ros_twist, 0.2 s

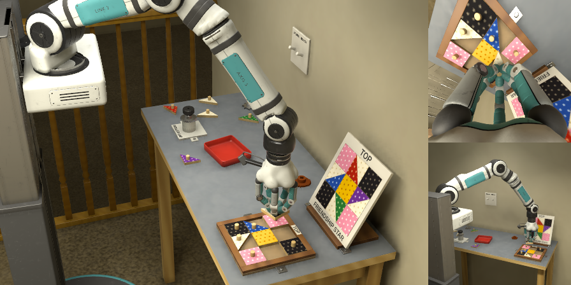R 555 -346 96, 0 1 -100, 99 -12 0, 6, tips 0 -11 147, 10 -3 147, 6 9 147, -7 10 147, -12 -4 146. Base. Camera 112 -1512 1060, 20 83 -53, 97 -24 0

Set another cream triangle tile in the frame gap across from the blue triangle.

twist: {linear: {x: -0.101, y: -0.237, z: -0.039}, angular: {x: -0.01, y: 0.00, z: -0.90}}
gripper: {position: 0.000}
thumb: {thumb_x: 0.000, thumb_y: 0.000, thumb_z: 0.000}
index: {index_x: 0.000, index_y: 0.000, index_z: 0.000}
middle: {middle_x: 0.000, middle_y: 0.000, middle_z: 0.000}
ring: {ring_x: 0.000, ring_y: 0.000, ring_z: 0.000}
little: {little_x: -0.001, little_y: -0.005, little_z: 0.006}
cmd_vel: {linear: {x: 0.000, y: 0.000}, angular: {z: 0.00}}
